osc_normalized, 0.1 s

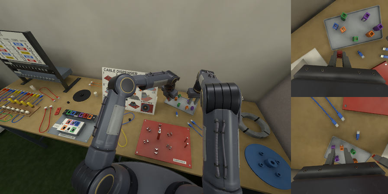R 599 -194 109, 0 0 -100, -20 98 0, 28. L 627 -34 88, 19 -12 -97, -61 -79 -3, 16. Base. Camera 53 17 691, 66 15 -73, 22 -97 0

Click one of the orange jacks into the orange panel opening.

[0.024, 0.020, -0.069, 0.000, 0.000, 0.000, 0.49, -0.129, -0.003, 0.024, -0.040, -0.076, -0.178, 1.00, 0.000, 0.000, 0.000]
